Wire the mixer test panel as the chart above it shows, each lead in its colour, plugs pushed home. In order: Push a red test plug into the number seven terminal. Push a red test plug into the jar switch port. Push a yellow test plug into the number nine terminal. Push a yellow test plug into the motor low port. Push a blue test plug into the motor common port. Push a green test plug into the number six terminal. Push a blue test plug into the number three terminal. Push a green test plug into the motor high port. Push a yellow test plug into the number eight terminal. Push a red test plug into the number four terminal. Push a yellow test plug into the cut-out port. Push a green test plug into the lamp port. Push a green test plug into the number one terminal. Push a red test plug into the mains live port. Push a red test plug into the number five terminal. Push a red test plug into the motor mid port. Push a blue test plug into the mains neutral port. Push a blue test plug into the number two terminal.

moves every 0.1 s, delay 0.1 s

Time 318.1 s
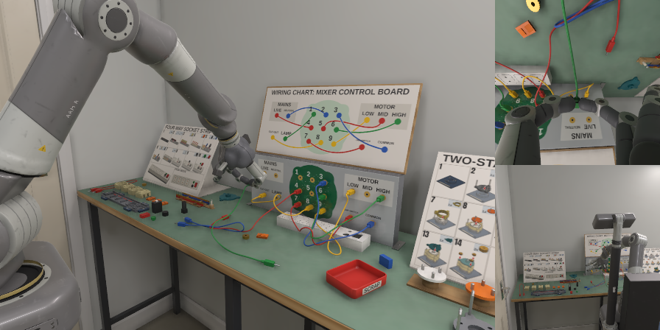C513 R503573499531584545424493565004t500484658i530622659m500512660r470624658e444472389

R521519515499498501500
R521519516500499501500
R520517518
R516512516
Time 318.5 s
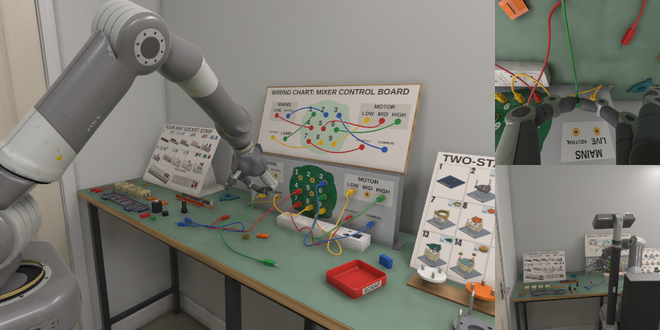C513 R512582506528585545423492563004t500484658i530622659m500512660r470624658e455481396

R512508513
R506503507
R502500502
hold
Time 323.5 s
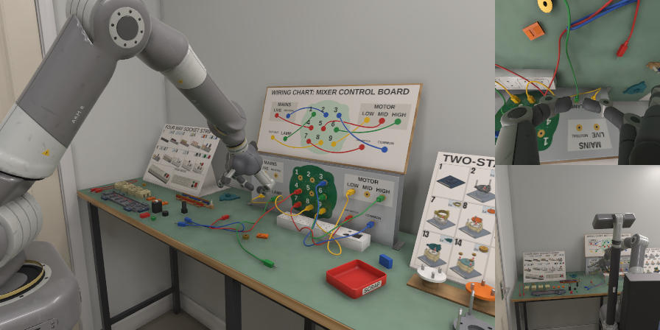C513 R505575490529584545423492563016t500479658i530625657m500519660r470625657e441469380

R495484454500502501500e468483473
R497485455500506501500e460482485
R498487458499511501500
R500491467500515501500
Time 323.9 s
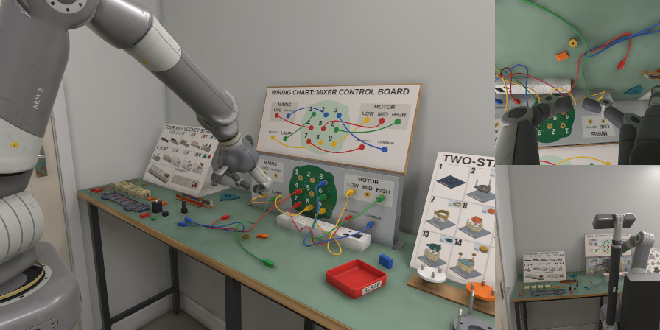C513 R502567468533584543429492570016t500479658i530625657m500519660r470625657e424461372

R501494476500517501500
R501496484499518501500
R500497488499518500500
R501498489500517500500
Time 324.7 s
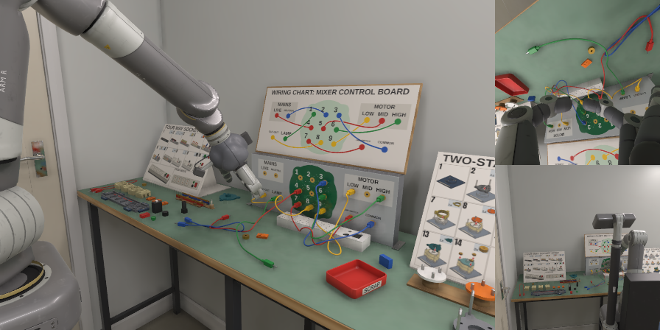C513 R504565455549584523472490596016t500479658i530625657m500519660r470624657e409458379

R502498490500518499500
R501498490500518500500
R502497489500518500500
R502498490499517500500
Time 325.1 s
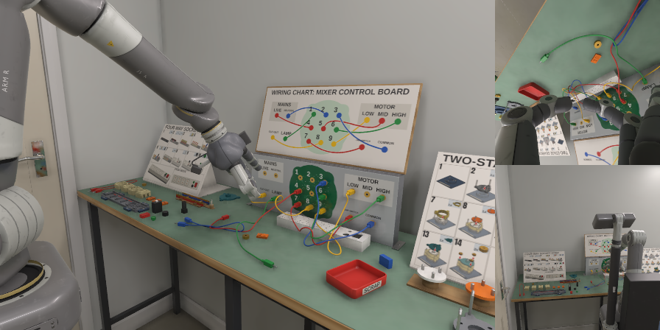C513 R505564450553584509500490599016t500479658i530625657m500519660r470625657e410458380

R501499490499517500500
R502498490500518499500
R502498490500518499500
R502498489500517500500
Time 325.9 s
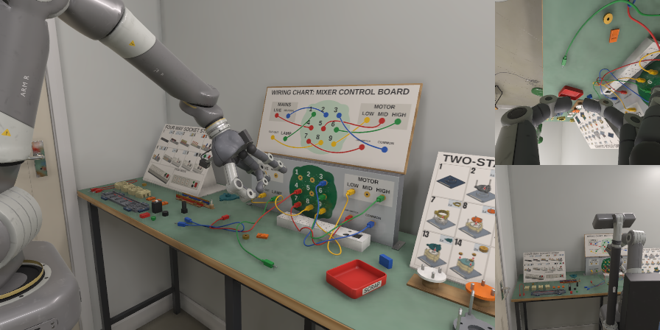C513 R506562440551584479552490585016t500479658i530625657m500519660r470625657e419460384

R502519490500516499500e525509506
R502533492499514499500
R502544493499511500500
R501547496500506500500
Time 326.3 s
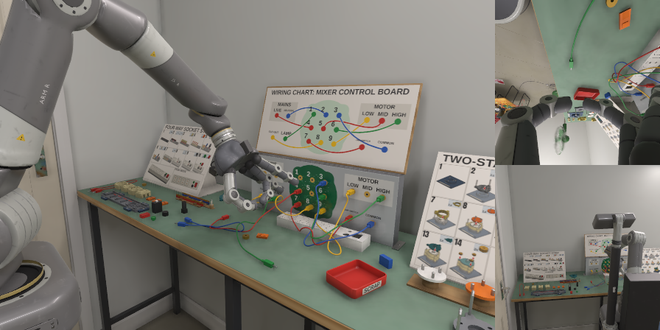C513 R507576435544583467571490569016t500479658i530625657m500519660r470625657e432465388

R500543498500503500500
R499535499
R500526500
R499514500501500500500
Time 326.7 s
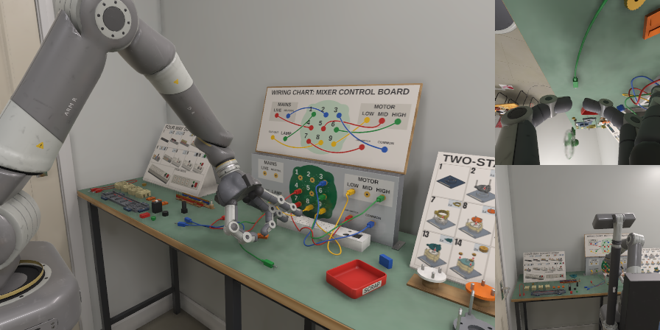C513 R507591435543583465574490567016t500479658i530625657m500519660r470625657e441471393

hold
hold
hold
R502506499
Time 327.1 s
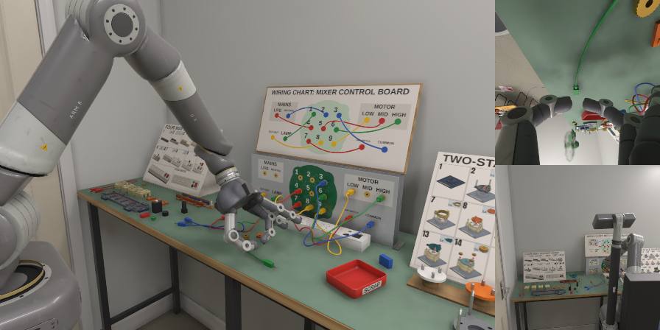C513 R507593435543584466574490567016t500479658i530625657m500519660r470625657e442471393

R504513497500501500500
R505517497
R504516497
R503512496
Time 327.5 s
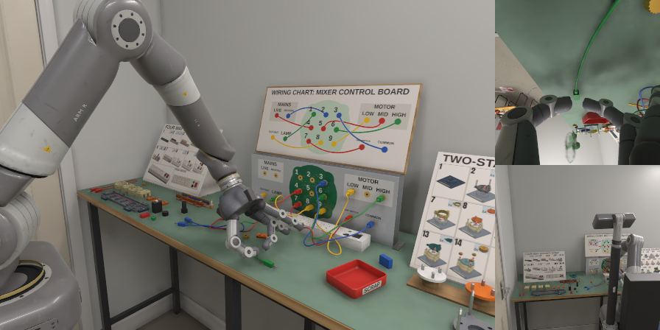C513 R509599434543584465574490566016t500479658i530625657m500519660r470625657e446474394

R503508496
R503504498
hold
hold
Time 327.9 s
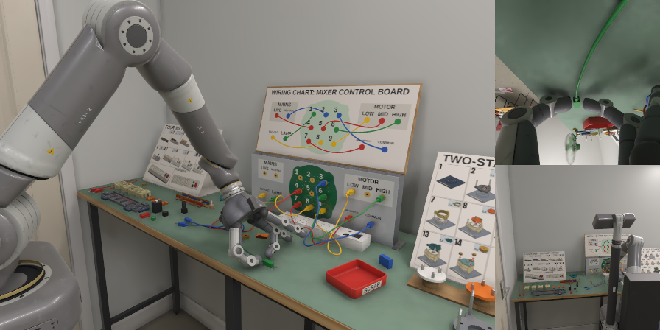C513 R510602432543584465574490566016t500479658i530625657m500519660r470625657e447475395

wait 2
Rt500504500m500496500
Rm500495500
Rt500504500m500495500
Rt500504500m500495500
Rt500504500m500495500
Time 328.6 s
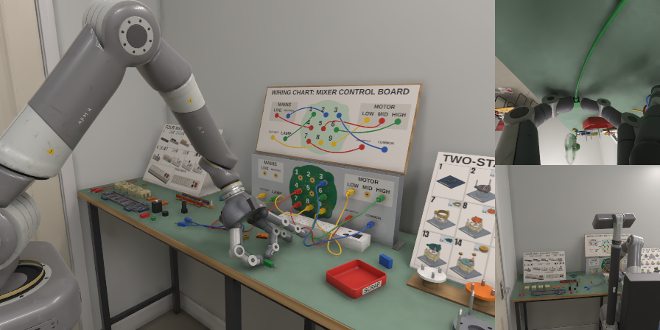C513 R510602432543584465574490566007t500483658i530625657m500513660r470625657e447475394

Rt500504500m500495500
Rt500501498i500499501m500496498
Rt500506495i500495505m500488492r500495504
Rt500511492i500493506m500480487r500493506
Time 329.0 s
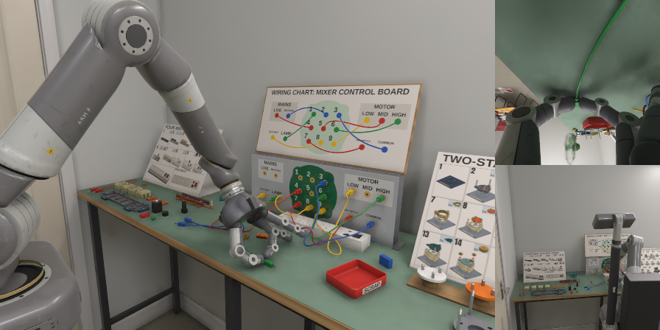C513 R510602432543584465574489566005t500484658i530625657m500512661r470624657e447475394

Rt500513491i500492506m500479485r500493506
Rt500515491i500491507m500478485r500492506
Ri500493505m500478486r500492506
Ri500494504r500492506
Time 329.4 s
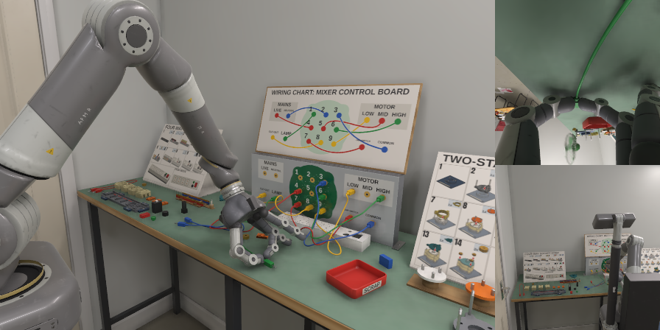C513 R510602433543584466574489566004t500484658i530614666m500511660r470615665e447475394

Rr500492505
R499500498i500496503r500492505
R499497498e502501498
R500492499r500493504
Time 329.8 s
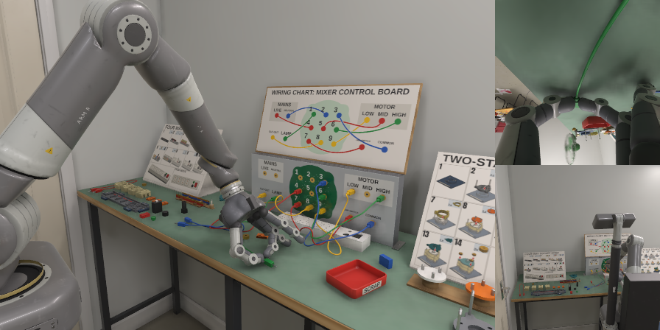C513 R510601432543584466574488566004t500484659i530609670m500511660r470605672e446474393

R501484499
R501476500
R501469500499500500500
R502463500499499500500r500498501
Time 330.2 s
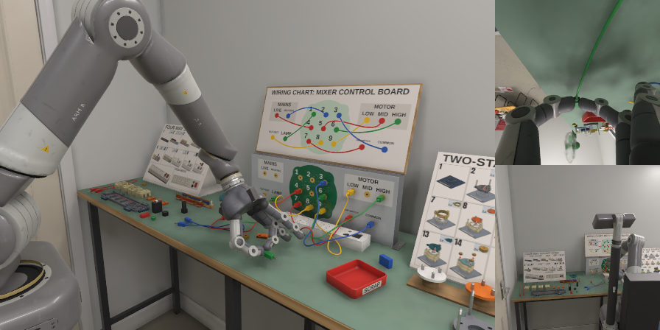C513 R510591432543583465574489566004t500484659i530608670m500511660r470600674e441470391

R502457503500495500500
R501454507500490500500
R499455511499486500500
R499458513499484500500
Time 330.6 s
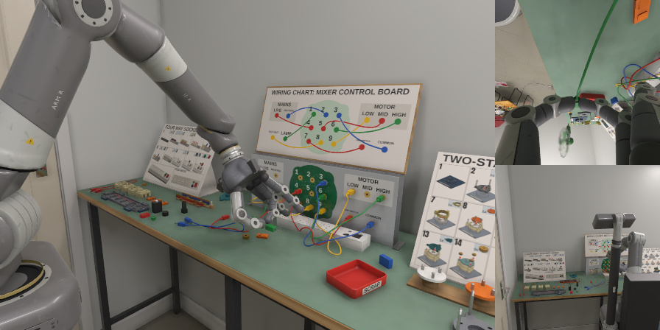C513 R511574435547583470566489574004t500484659i530608670m500511660r470599675e428463386

R500463514500483500500
R501467514500483500500
R501471515500483500500
R500473515500483500500
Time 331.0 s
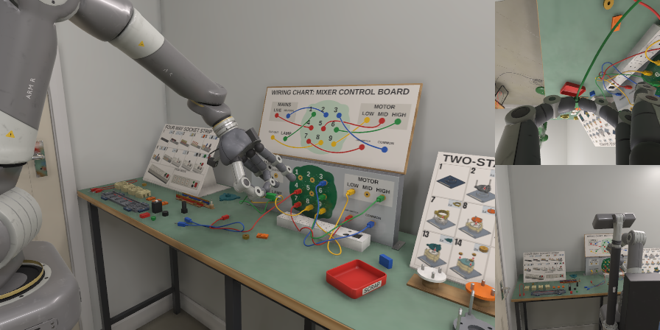C513 R511556442553583485541490591004t500484659i530608670m500511660r470598675e417459382

R501475514500483500500
R501476515501482500500
R502477516501482500500
R501478515500483500500
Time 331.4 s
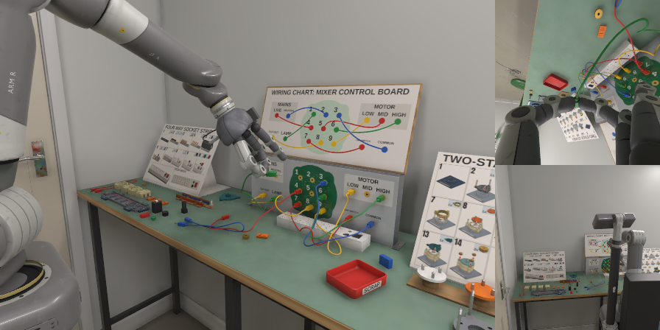C513 R511547448555583499518490598004t500484659i530608670m500511660r470598675e409458380

R501481513500485500500
R502484511500487500500
R501491506500492500500
hold
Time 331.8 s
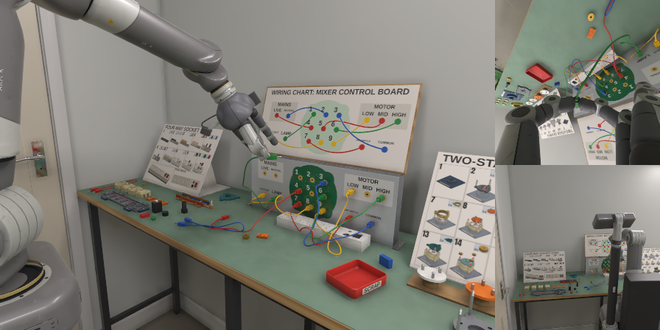C513 R511539454554583510496490599004t500484659i530608670m500511660r470598675e406457379

R500500500
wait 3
R500501500
hold
hold
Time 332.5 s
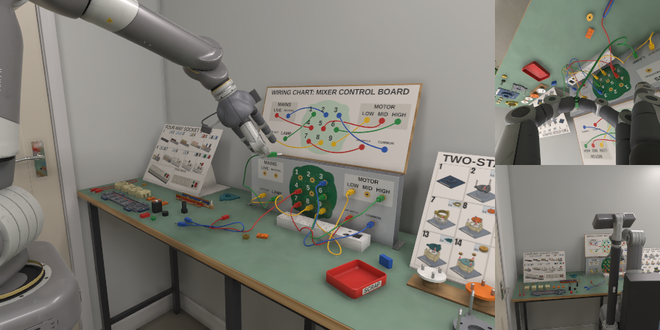C513 R511539454554583511496490599004t500484659i530608670m500511660r470598675e406457379

hold
Ri500505496r500512493
Rr500513492
Rr500513492
Ri500505496r500513491
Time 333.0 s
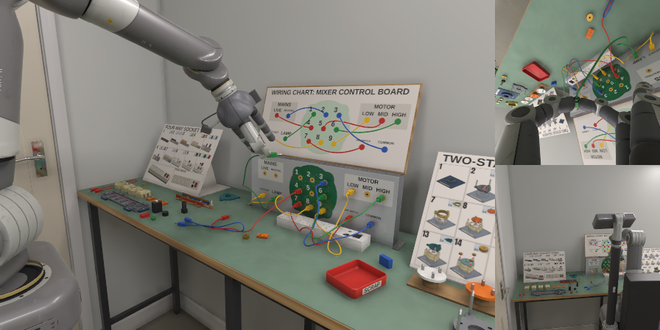C513 R511539454554583511496490599004t500484659i530608670m500511660r470610668e406457379

Ri500505496r500512491
Rr500510492
Rr500507494
Ri500505496r500505495
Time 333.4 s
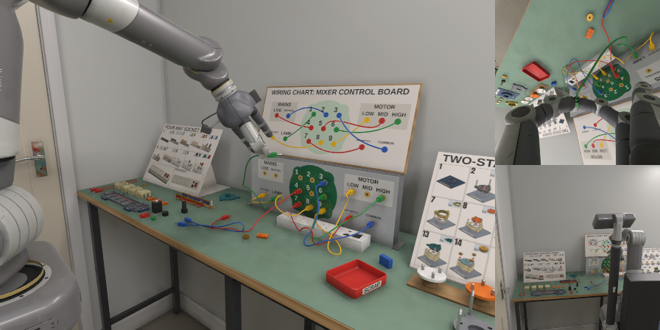C513 R511539454554583511496490599004t500484659i530607671m500511660r470624658e406457379

hold
hold
R503503507500493500500
R506505515500485500500
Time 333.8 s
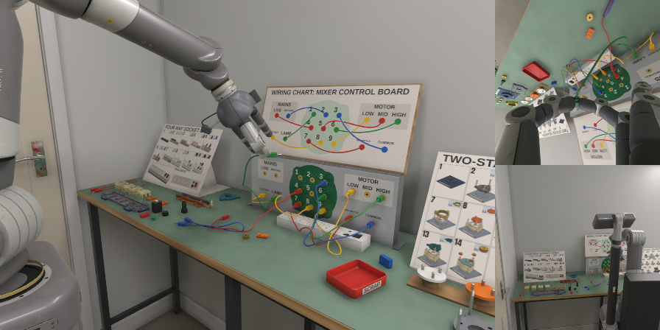C513 R512539456554583513491490599004t500484659i530607671m500511660r470622660e407457379

R508506518500483501500
R509506519500482501500e520503496
R509506519500482500500e523504495
R509506518500482500500
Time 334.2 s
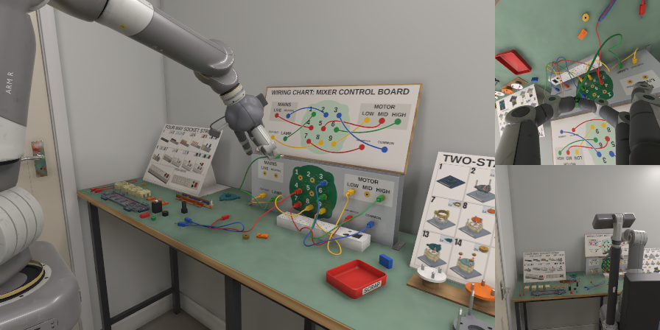C513 R515542464548584526465491593004t500484659i530607671m500511660r470622660e415459378

R508506519500482500500
R508507520500482500500
R509508520500482500500
R509510519500483500500
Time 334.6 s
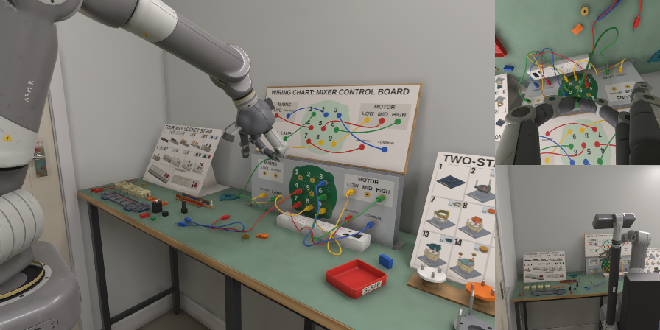C513 R519546474537584538438492578004t500484659i530607671m500511660r470622660e428462376

R509515520500484500500
R511521519500485499500
R511532518501489499500
R512540517501495500500
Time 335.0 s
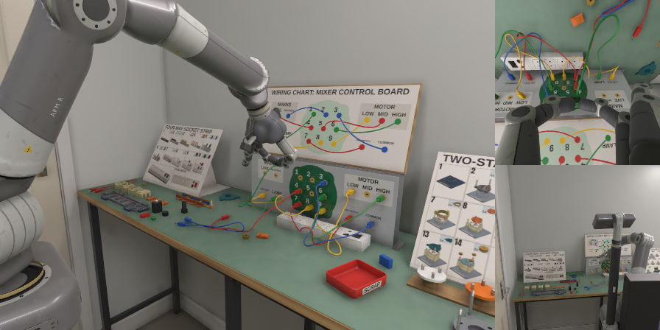C513 R523555482530584544425492565004t500484659i530607671m500511660r470622660e444470377

R517535520500498500500
R521525524500499500500
R520514522
R516505517
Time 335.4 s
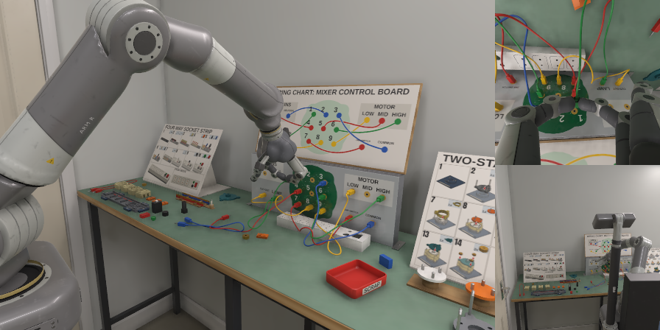C513 R532568493528585545423492563004t500484659i530607671m500511660r470622660e456480384

R508500509
hold
hold
R500499499
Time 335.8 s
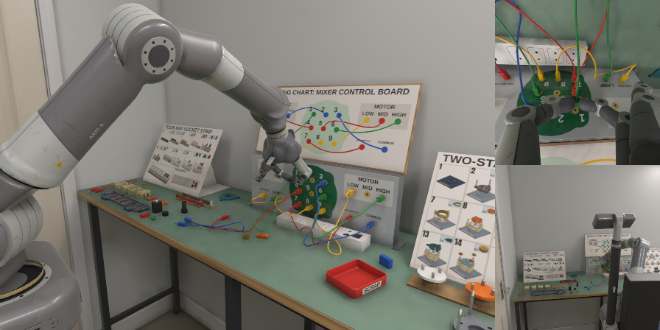C513 R533568494529585545423492564004t500484659i530607671m500511660r470622660e458481387

hold
hold
R500499500
R501498500
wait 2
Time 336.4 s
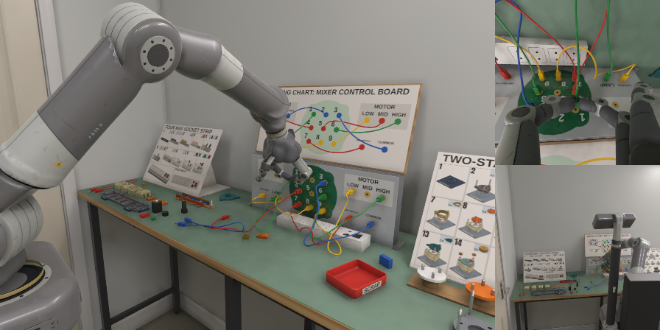C513 R534567494529584545423492564004t500484659i530607671m500511660r470622660e458481386

hold
R500501501
R500502503
R501501503
R502500503
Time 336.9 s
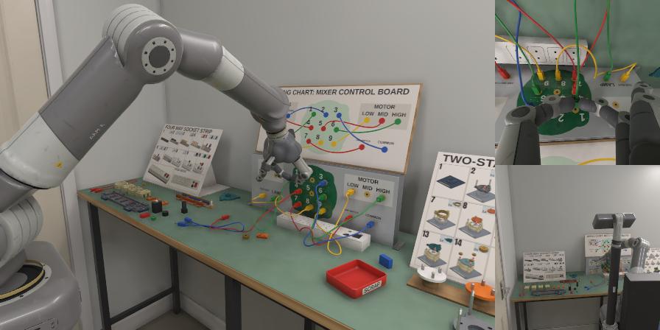C513 R534568495529584545423492564004t500484659i530607671m500511660r470622660e458482387

R503500503
R503500504
R503500503
R503500502
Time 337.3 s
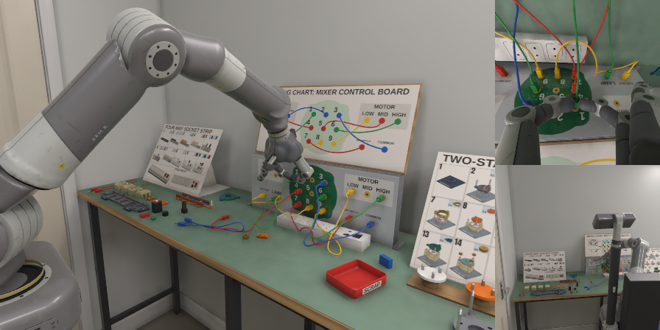C513 R535568496529585545423492564004t500484659i530607671m500511660r470622660e459483388

hold
hold
hold
R503501504
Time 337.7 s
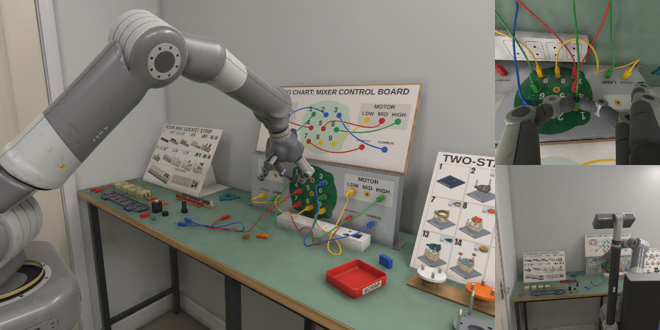C513 R536567497529584545423492564004t500484659i530607671m500511660r470622660e459483389

R506501507
R508501509
R508502509
hold
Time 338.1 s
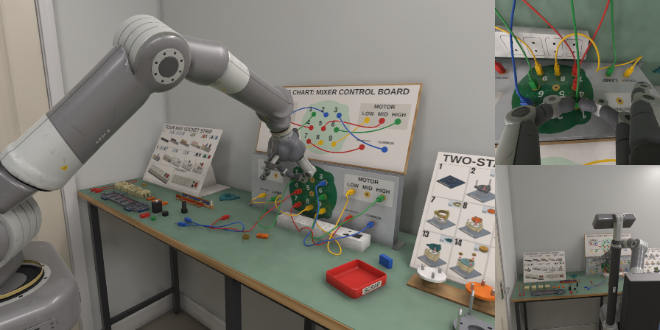C513 R538568499529585545423492564004t500484658i530607671m500512660r470622660e461486391

Ri500505496
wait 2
R502501502t500508496i500503498m500488494r500503498
R500500499t500499500i500501500m500499500r500501500
R499499499t500498500m500501500
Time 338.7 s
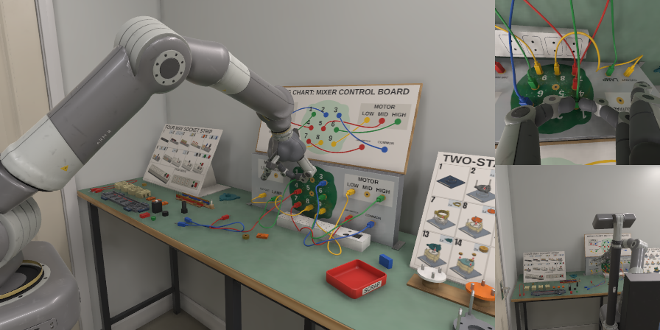C513 R538568499529584545423492564004t500484658i530606672m500512660r470623659e461485391

R498498498t500497500m500503500r500499501
R494493495t500496500m500505500
R489488490t500496500i500509494m500506500r500501499
R480486484i500513491r500502498
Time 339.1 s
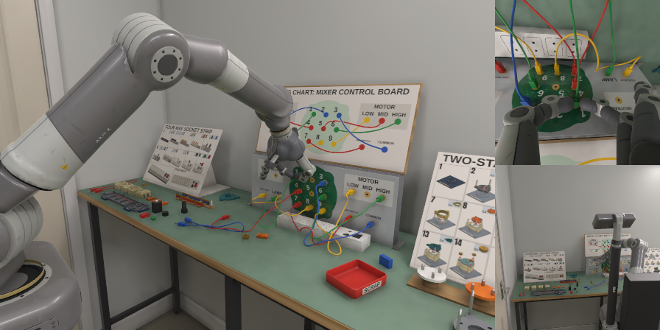C513 R535565497529584545423492564012t500480658i530608670m500516661r470622660e458482388

R472489479
R465493480i500508494r500503497
R461497484i500507494
R459501490i500505495r500504496
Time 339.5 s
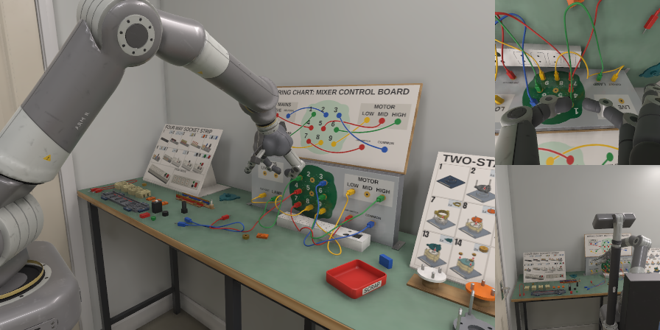C513 R523561489529584545423492564016t500479658i530620661m500518661r470621660e446471380

R457504496i500504496r500505496
R456506501i500504496
R456507505r500503497
R457509508500501501500
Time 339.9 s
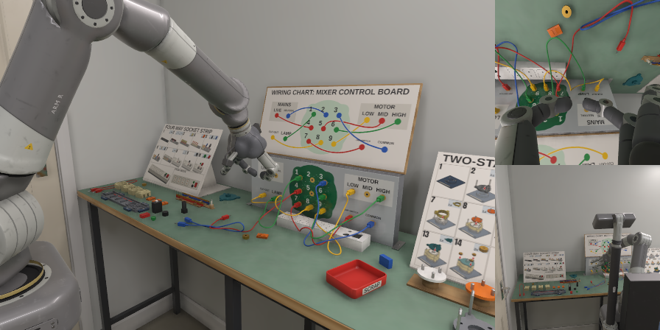C513 R503563487529584545423492564016t500479658i530621661m500518661r470625657e433465380

R459510511501503501500
R462510514502506502500
R466511516503508503500
R473515518504510504500
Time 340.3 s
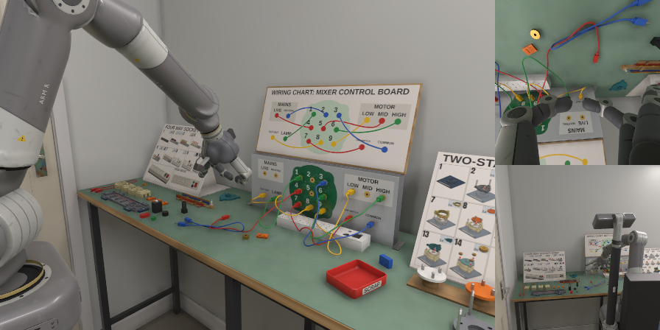C513 R484568494531583546430488570016t500479658i530621660m500518661r470625657e423462386

R479518518505511504500i500505496e499503518
R484524516504510503500e502505520
R488530511503508502500i500503497e503506523
R492535507502505501500
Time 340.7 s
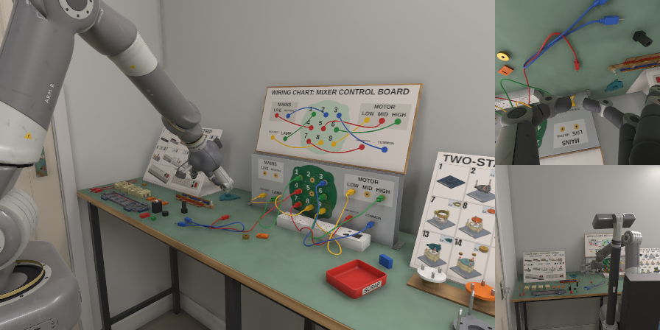C513 R477577500533583546440481578016t500479658i530625657m500518661r470625657e424464395

R497536503
R499530501501501500500
R500523499
R500512499
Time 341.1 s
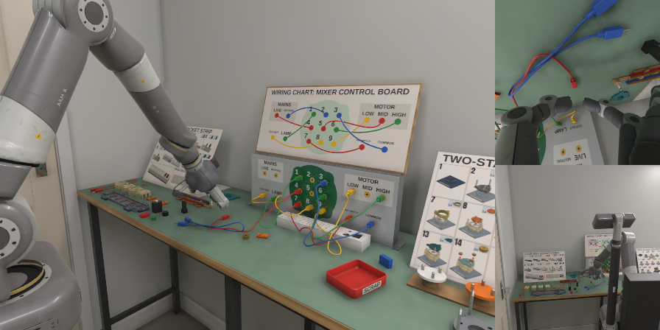C513 R475591501534582546444479580016t500479658i530625657m500518661r470625657e423467405

hold
hold
hold
R502507501500499500500
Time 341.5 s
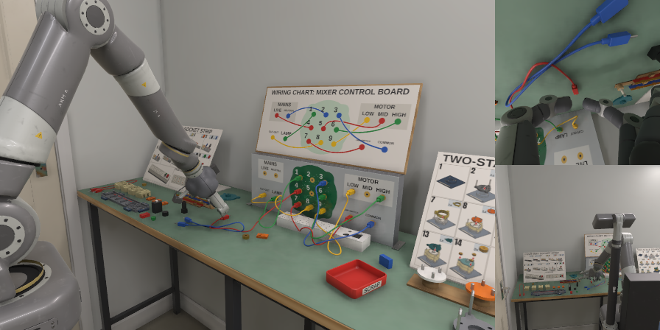C513 R475593501535582546444479580016t500479658i530625657m500518661r470625657e423467406

R503514502500498500500
R503517503500498500500
R504515503
R504511503500499500500
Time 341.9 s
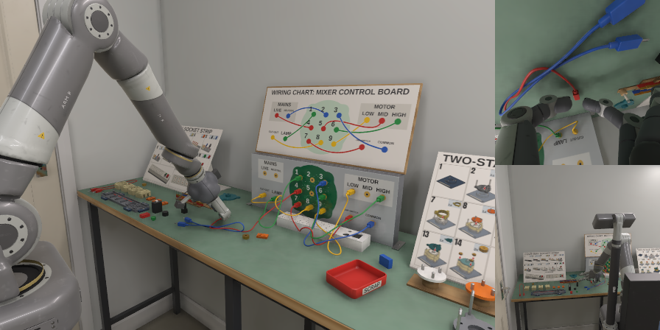C513 R477599502533582546442479579016t500479658i530625657m500518661r470625657e422470412

R504508503
R503504502
hold
hold
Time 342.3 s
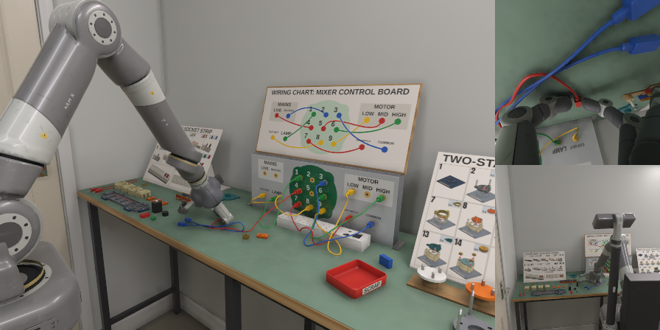C513 R478602503533582547441479578016t500479658i530625657m500518661r470625657e422471415

hold
Rt500505500m500494500
hold
hold
Rt500504500m500494499
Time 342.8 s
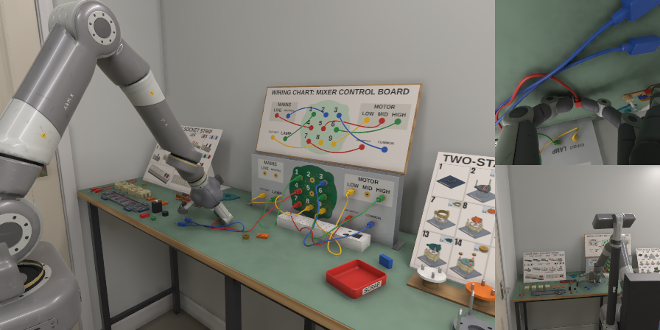C513 R478602503533582547441479578007t500483658i530625657m500513661r470625657e422471415

Rt500504500m500499499
Rt500501499i500499501m500495497r500499501
Rt500506495i500493506m500487492r500493506
Rt500511492m500479487
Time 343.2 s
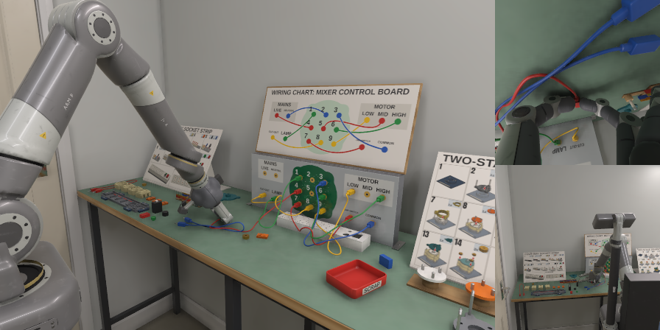C513 R478602503533582547441479578005t500484658i530623658m500512660r470623658e422471415

Rt500512492i500492506m500479487r500492506
Rt500514492i500492506m500478487r500492506
Rt500514491i500492506r500492506
Ri500492505r500492505
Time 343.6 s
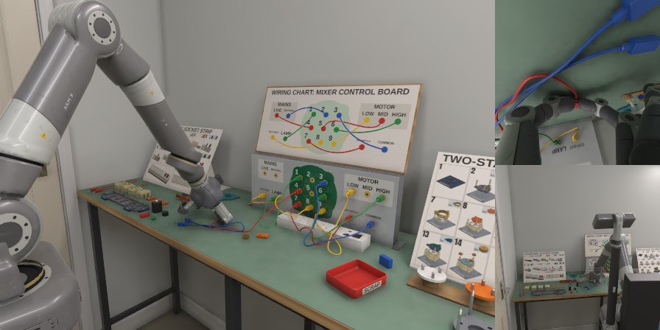C513 R478602503533582547441479578004t500484658i530614665m500511660r470614665e422471415

R501499500i500492505r500492505
R501495500i500492505r500492505
R501489501i500492505r500492505
R502483501i500492505r500492505
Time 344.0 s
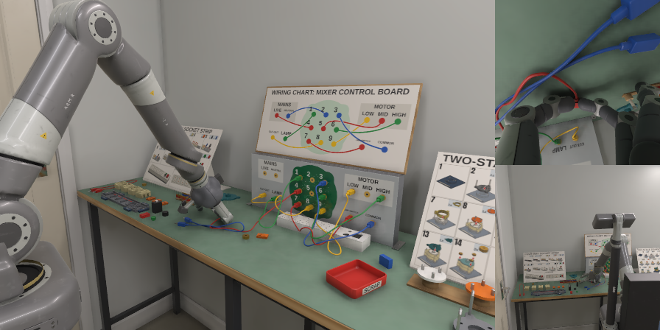C513 R478601504533582546441479578004t500484658i530605671m500511660r470605671e425470412

R503477502
R504472503
R507469503
R511466504
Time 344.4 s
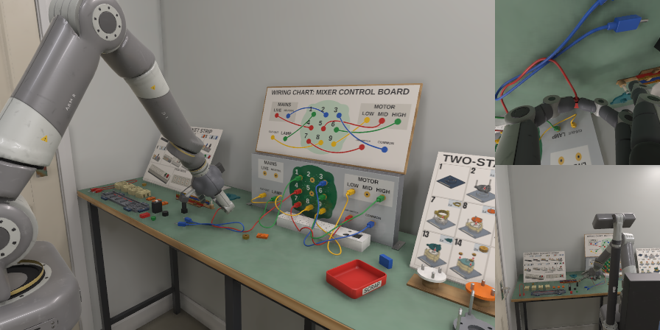C513 R480590504533582546441479578004t500484658i530598675m500511660r470598675e430468401

R513466504
R512470504
R511476504
R509481503
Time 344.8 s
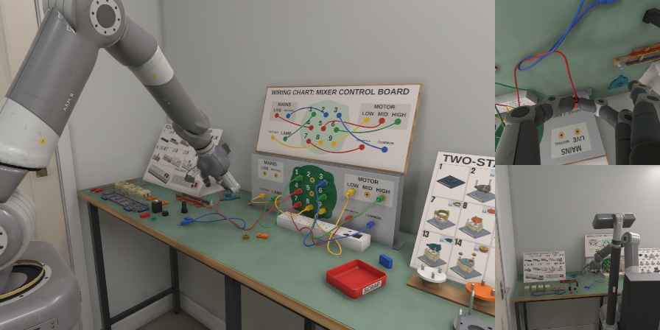C513 R486574506533582547441479578004t500484658i530598676m500511660r470598675e432467395

R506488502
R503495501
hold
R500500500
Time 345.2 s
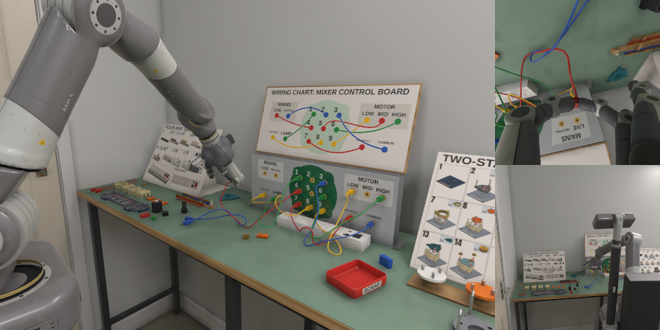C513 R487571507533582547441479578004t500484658i530598676m500511660r470598675e433467394

hold
hold
Rt500515490i500511493r500511493
Ri500513492r500513492
